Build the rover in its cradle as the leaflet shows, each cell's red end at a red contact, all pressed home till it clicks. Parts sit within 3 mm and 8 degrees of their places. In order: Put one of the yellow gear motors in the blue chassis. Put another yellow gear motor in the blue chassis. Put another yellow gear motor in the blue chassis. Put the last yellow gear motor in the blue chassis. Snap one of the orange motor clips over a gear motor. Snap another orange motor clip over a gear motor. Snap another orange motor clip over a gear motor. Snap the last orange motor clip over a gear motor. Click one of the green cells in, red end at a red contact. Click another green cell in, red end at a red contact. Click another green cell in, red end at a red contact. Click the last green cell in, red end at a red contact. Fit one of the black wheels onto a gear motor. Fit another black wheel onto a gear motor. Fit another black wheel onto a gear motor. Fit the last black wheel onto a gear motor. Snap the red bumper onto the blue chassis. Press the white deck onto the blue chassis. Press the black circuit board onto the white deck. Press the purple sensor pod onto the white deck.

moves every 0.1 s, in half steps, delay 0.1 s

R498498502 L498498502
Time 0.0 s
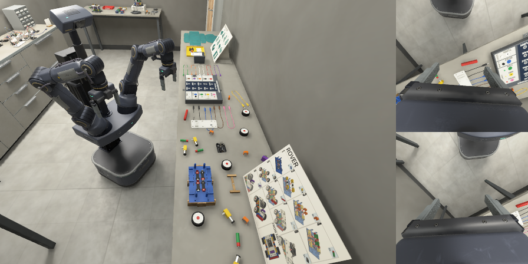C546 R397650427500600500545500589110e325619442 L464653496500600500545500589110e412625546

R498496502 L498496502
R498488502e502490500 L498488502e500490498
R500478502e502476500 L498478502e500478500
R500466502e500466500 L500466502e502466500
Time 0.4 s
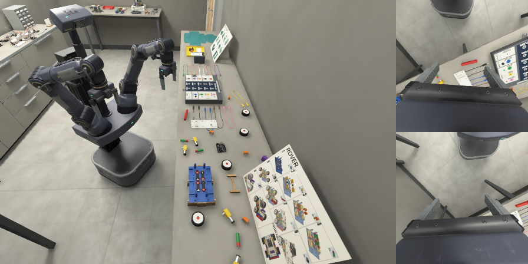C546 R397649427500600500545500589110e325618442 L464651496500600500545500589110e412624545

R498458502e502460500 L500458502e502462498
R498448500e504458500 L498448502e502460494
R498448502e506460498 L498448500e502462492
R498452502e504458498 L498452500e502460496
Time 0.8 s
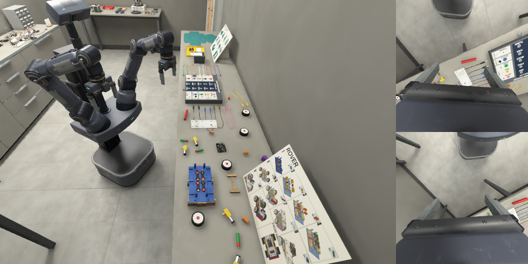C546 R397641427500600500545500589110e326610442 L464643496500600500545500589110e413617545

R498460502e500458500 L498460502e502458500
R498458502e500458500 L498458502e500458500
R498456502e502458500 L498456502e502458498
R498454500e502458500 L498456502e502460498
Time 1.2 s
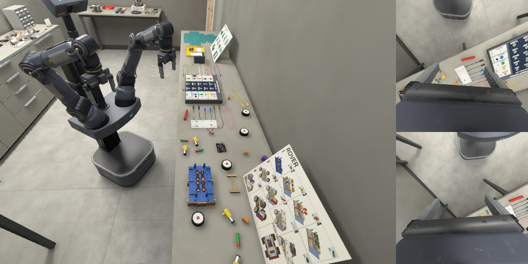C546 R397630428500600500545500589110e326601442 L464632496500600500545500589110e413608545

R500458502e502458500 L500458502e502458500
R500460502e502458500 L500458502e500458498
R498456502e502458500 L498456502e500458498
R498458502e500458500 L498458502e500458500
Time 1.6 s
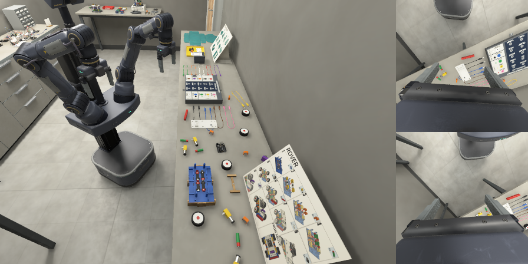C546 R398621427500600500545500589110e326592442 L464623496500600500545500589110e413599545

R498460502e500458500 L498460502e502458500
R498454502e502458500 L498454502e502458498
R498454502e502458500 L498456502e502458498
R498458502e502458500 L498458502e500458500
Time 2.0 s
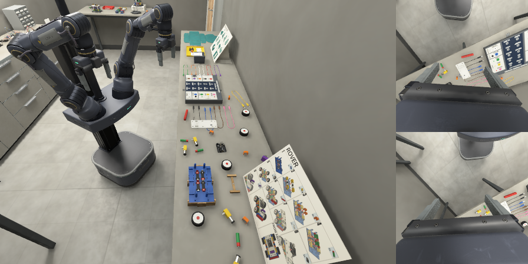C546 R397611427500600500545500589110e326583442 L464614496500600500545500589110e413589545

R498458502e502458500 L498458502e500458498
R498458502e500458500 L498456502e502458498
R498458500e500458500 L498458502e502458500
R498464500e500458500 L498464502e500458504
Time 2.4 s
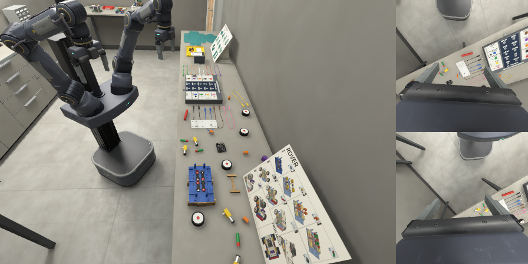C546 R397604427500600500545500589110e326573442 L464606496500600500545500589110e413580545

R498472502e498462500 L498472502e498460506
R498484504e498476500 L498484502e500476504
hold
hold
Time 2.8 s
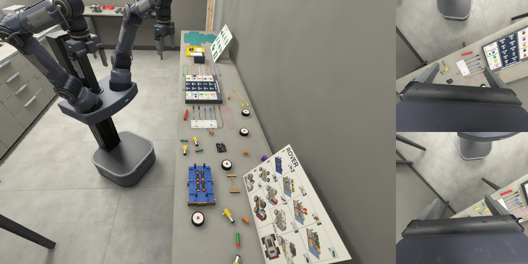C546 R397598428500600500545500589110e325566442 L464601496500600500545500589110e412572546

hold
hold
L496510502500502500500
L494528504500506500483
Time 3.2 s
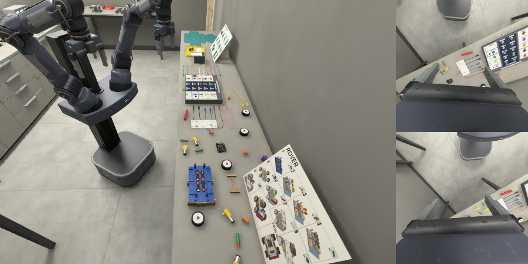C546 R397598427500600500545500589110e325566442 L464601496500600500545500589110e412573546

L490554505500518500500
L486578507500532500464
L481594509498542500500
L481602511498548500460
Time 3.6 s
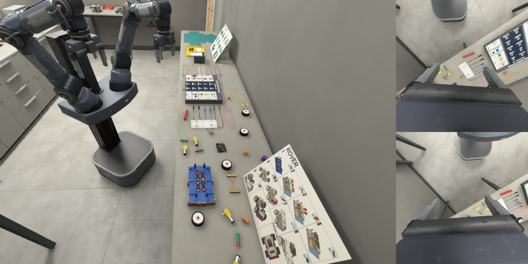C546 R397598427500600500545500589110e325566442 L462614497500600501560500580100e410571552

L481604509500548500463
L481608509500548500462
L479608509500550500500
L479604509498548500500
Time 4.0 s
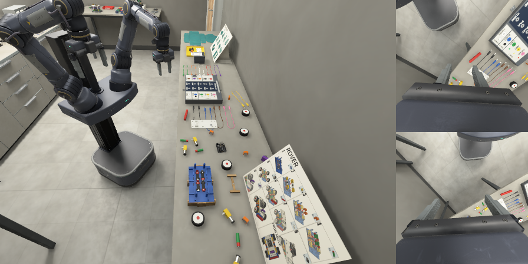C546 R397598427500600500545500589110e325566442 L458638498500600500584500554042e409570558

L481604509498548498500
L481606509500548498500
L481604509500548500500
L481604509500546500500
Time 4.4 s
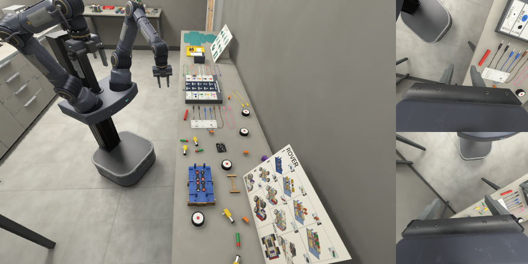C546 R397598428500600500545500589110e325566442 L455658500500600500597500524040e412571559

L481608509500548500500
L482602507498546500500
L486600507498540500500
L490590505500532500500
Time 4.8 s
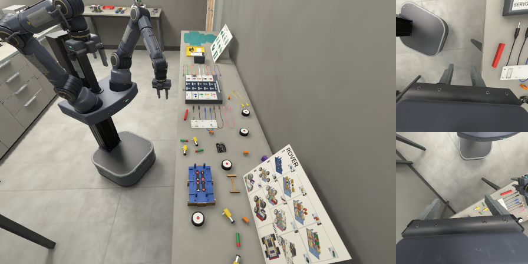C546 R397598427500600500545500589110e325566442 L451684501500600500599500485040e420576556

L496564504500518498500
L498538502
L498516502
L498504500500498500500
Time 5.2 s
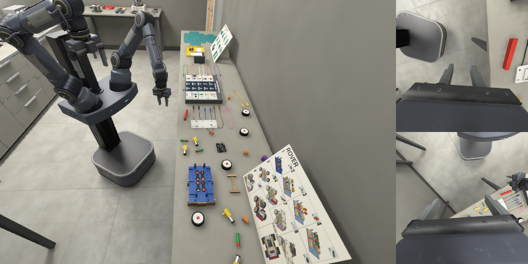C546 R398598427500600500545500589110e325566442 L450696502500600500597500474040e426581551

hold
hold
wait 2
L498496502
hold
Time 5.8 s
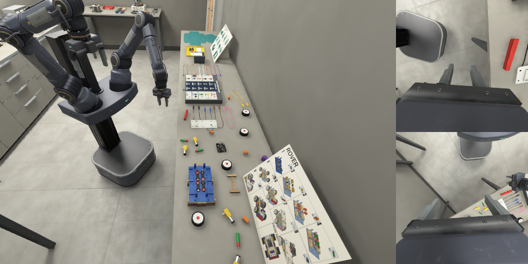C546 R397598428500600500545500589110e325566442 L450697502500600500597500475040e426581551

hold
hold
L500498502 B501499501
B504495504
B509489508
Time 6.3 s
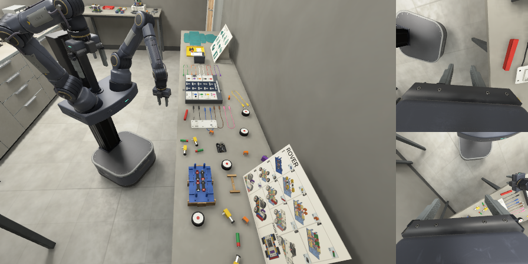C546 R398598427500600500545500589110e325566442 L450696502500600500597500475040e426581551

B515482512
B519476515
R498500496 B523471519
B528466523
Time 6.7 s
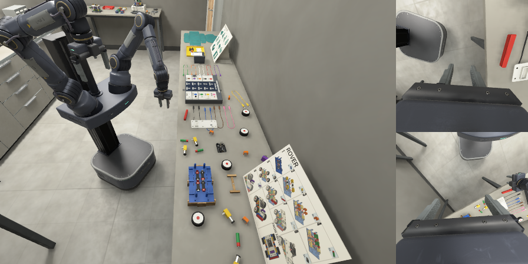C546 R404598419500600500542500591110e330566433 L453696496500600500598500479040e427581545

B533461527
B535459529
B539454532
B542450534
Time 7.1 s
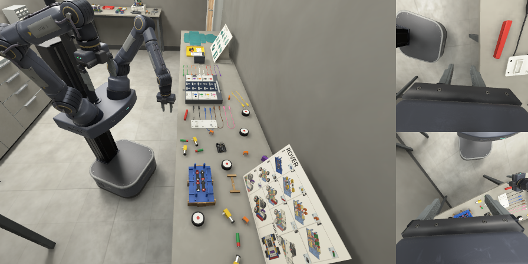C546 R417598404500600500534500594110e342566413 L460696484500600500599500487040e430581532

B544448536
B546446538
B546446537
B546446538
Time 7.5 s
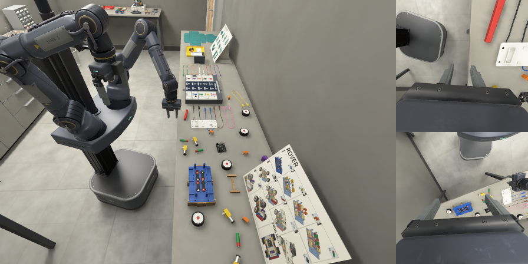C546 R437598384500600500524500597110e361566385 L471696469500600500600500498040e436581514

B546445538
B547444539
B545447537
B544450535
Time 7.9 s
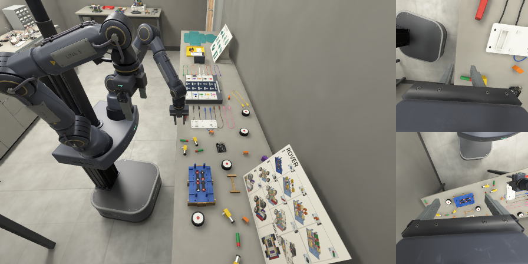C546 R460598366500600500512500599110e384566359 L484696454500600500600500509040e444581495

B542451534
B539454532
B536457530
B532461526
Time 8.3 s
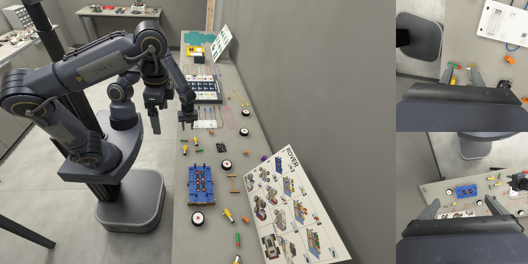C546 R481598353500600500502500600110e407566338 L496696444500600500598500519040e453581479

B528465524
B523471520
B520477516
B514483511
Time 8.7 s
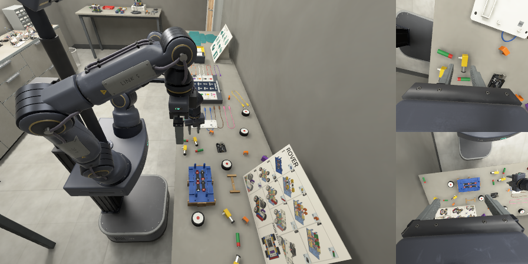C546 R496598346500600500496500600110e424566324 L505696437500600500597500526040e460581469

B510488508
B504494504
hold
hold
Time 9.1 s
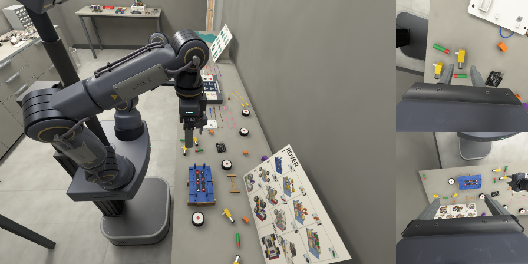C546 R501598344500600500494500600110e431566320 L508696435500600500596500528040e462581465

hold
hold
hold
hold
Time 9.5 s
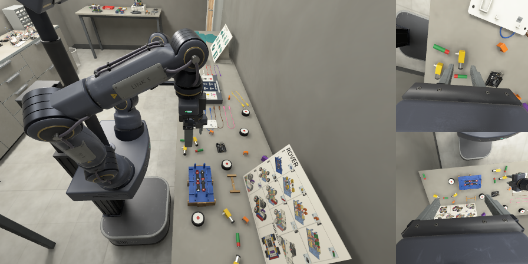C546 R500598344500600500494500600110e431566320 L508696435500600500596500527040e462581465

L498506500
L498516500500502500500
L496534500
L496548500500502500500
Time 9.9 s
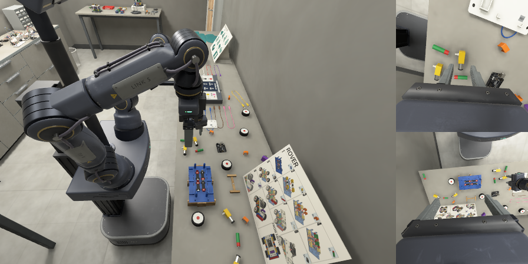C546 R500598344500600500494500600110e431566320 L508698435500600500596500527040e464582465

L496554500500502500500
L496550500500502500500
L496536500
L498522500
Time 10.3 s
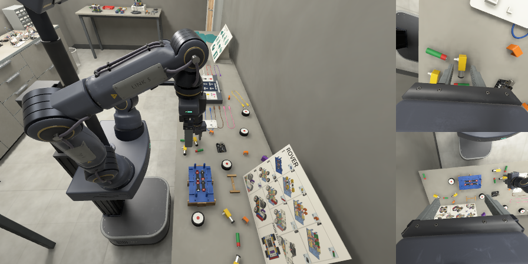C546 R500598344500600500494500600110e431566320 L508710435500600500597500525040e470587463

L498508500
L498502500
hold
L498500500500500500460
hold
L500498500
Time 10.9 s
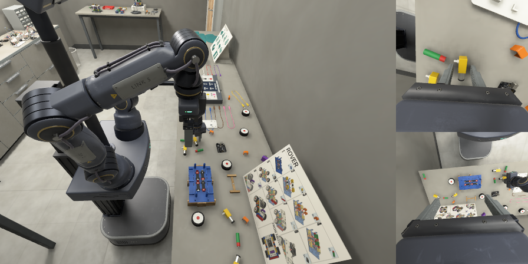C546 R500598344500600500494500600110e431566320 L507712435500600500597500526040e472589462

hold
hold
hold
hold
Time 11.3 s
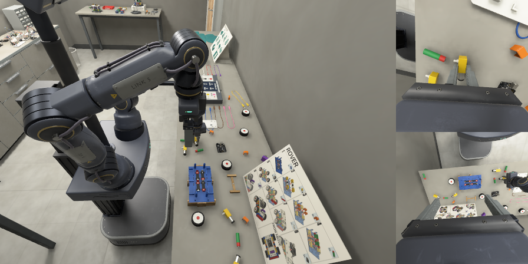C546 R500598344500600500494500600110e431566320 L508712435500600500597500526018e472589462

hold
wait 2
L498486500
L498468500
L498442496
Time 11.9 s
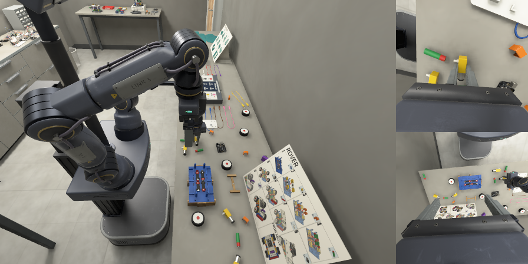C546 R500598344500600500494500600110e431566320 L508710435500600500597500526017e472588462

L497422486500502500500
L494422456500506500500
L490436425500508500500
L489454405500508500500
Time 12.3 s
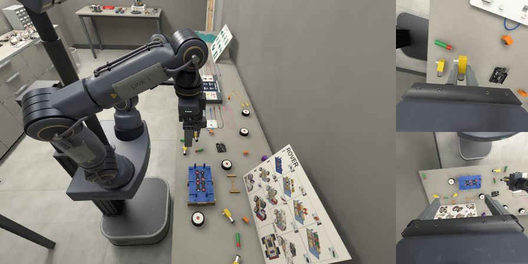C546 R500598344500600500494500600110e431566320 L507697430500600500597500524017e464581463

L490466395500508500500
L488472391500510500500
L488472391500510500500
L490472393498508500500
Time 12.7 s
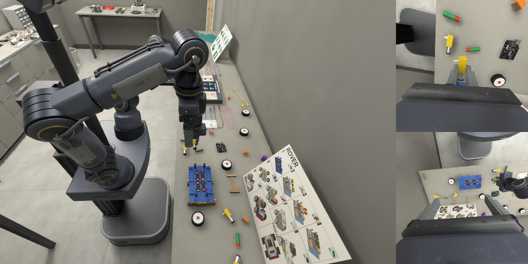C546 R500598344500600500494500600110e431566320 L505688406500600500599500516017e464580453

L490472395498508500500
L490472395500508500500
L488478397500508500500
L491508415498508500500
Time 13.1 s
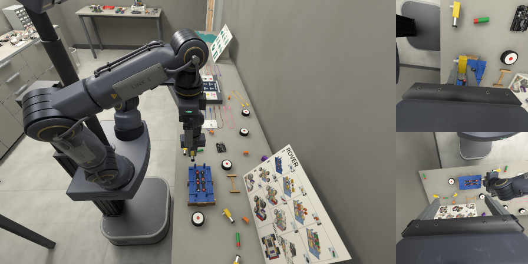C546 R500598344500600500494500600110e431566320 L503682383500600500599500510017e466581440

L493540440498506500500
L496546468
L498534492500502498500
L498516502
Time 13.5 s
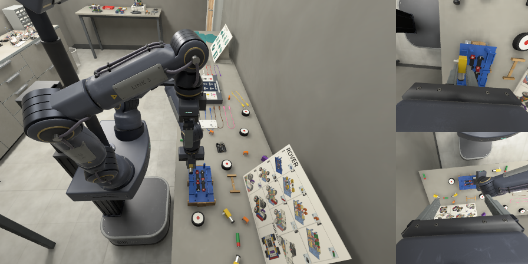C546 R500598344500600500494500600110e431566320 L503689372500600500600500507017e470587429

hold
hold
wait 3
L498500504
hold
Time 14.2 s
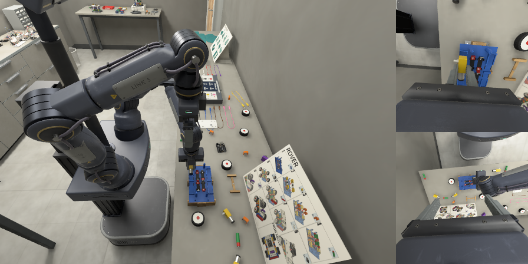C546 R500598344500600500494500600110e431566320 L502691372500600500600500506017e471587428

hold
hold
L500504502498500500500
L500514500496500500500
L500526500494500500500
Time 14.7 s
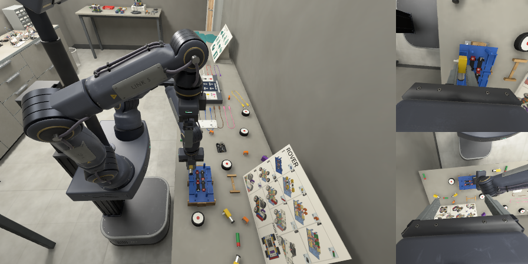C546 R500598344500600500494500600110e431566320 L503692372500600499600500506017e471587429

L500532500494502500500
L500526502
L500520502498500500500
L498516502
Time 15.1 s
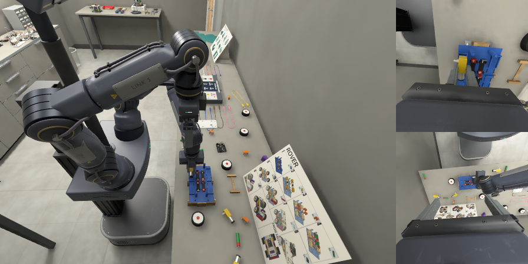C546 R500598344500600500494500600110e431566320 L503698372500600496600500505017e474590428

L498512502
L500506504
L502502506
L502504504502500500500
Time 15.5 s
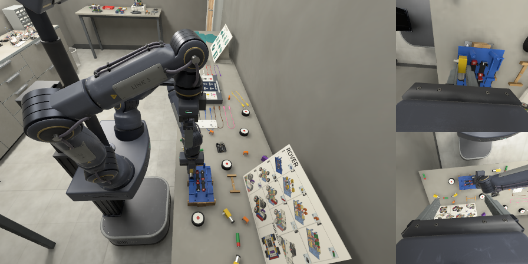C546 R500598344500600500494500600110e431566320 L503700372500600496600500506017e475591428

L500508504
L498512504504500500500
L498514504506500498500
L498520502
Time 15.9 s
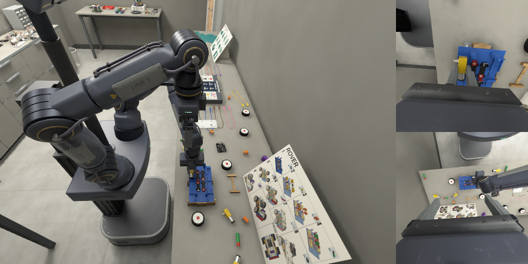C546 R500598344500600500494500600110e431566320 L503701372500600498600500505017e475592427

L498524502
L498522504
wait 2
L498514504
L498506504
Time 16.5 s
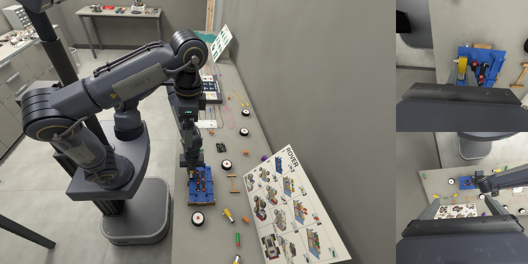C546 R500598344500600500494500600110e431566320 L503702372501600500600499506017e475593425

L498502504
L498500504500500500510
L498498504500500500509
hold
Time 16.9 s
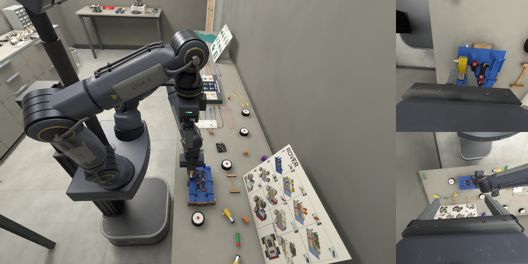C546 R500598344500600500494500600110e431566320 L503702372501600500600500506017e475593425

hold
hold
L498488502
L498472502
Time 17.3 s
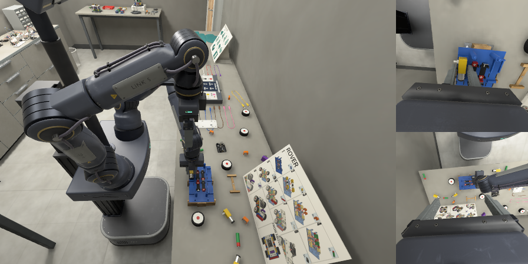C546 R500598344500600500494500600110e431566320 L503702373500600500600500506026e475592425

L498448502500496500500
L498430506500490500519
L493432522500470500500
L488446541500450502537
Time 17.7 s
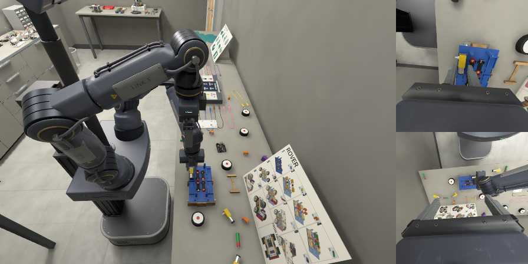C546 R500598344500600500494500600110e431566320 L503692373500600500600500509026e471588429

L485468559500438502500
L484490567500438500540
L484498569500440500540
L482500571500440500529
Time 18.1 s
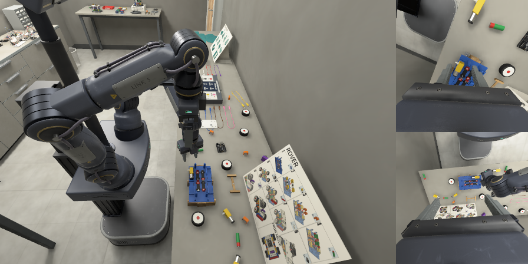C546 R500598344500600500494500600110e431566320 L501685382500600499590500543048e464580435

L482500571500438500500
L482500569500438500500
L482500571500438502500
L482502569500440502500
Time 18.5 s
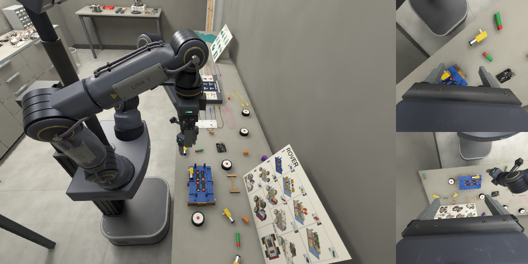C546 R500598344500600500494500600110e431566320 L497685399500600499557500582084e457574442

L484510567502440500500
L485522561502442500500
L487540545500450500500
L492554528500462500500
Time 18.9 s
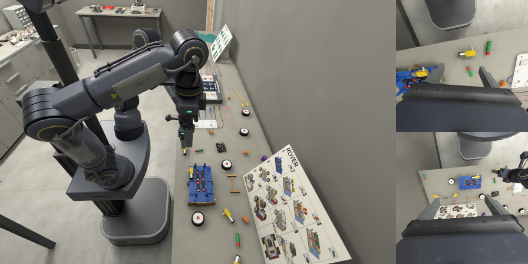C546 R500598344500600500494500600110e431566320 L494688413500600500515500599084e452571446

L497550512500480500500
L498532502500494500500
L498516500
hold
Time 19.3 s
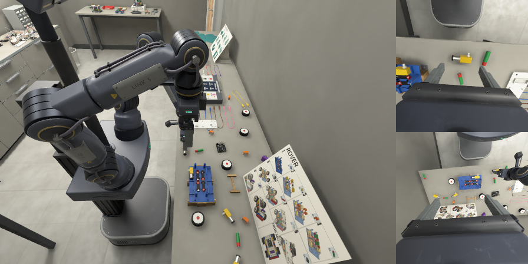C546 R500598344500600500494500600110e431566320 L493698417500600499497501600084e457574443

hold
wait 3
L498498498
hold
hold
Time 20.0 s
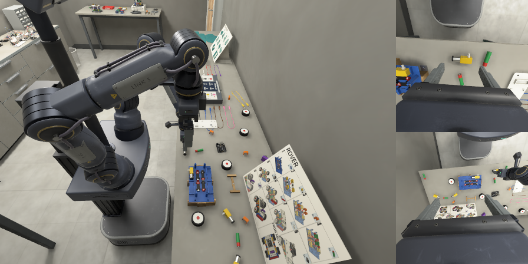C546 R500598344500600500494500600110e431566320 L493698416500600500497500600084e457575442

hold
L498514502
L496530500
L496550500
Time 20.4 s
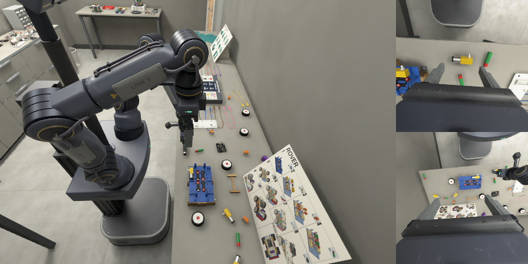C546 R500598344500600500494500600110e431566320 L493700416500600500497500600084e458575442

L496562500500502500500
L496554500
L498538500
L498518500
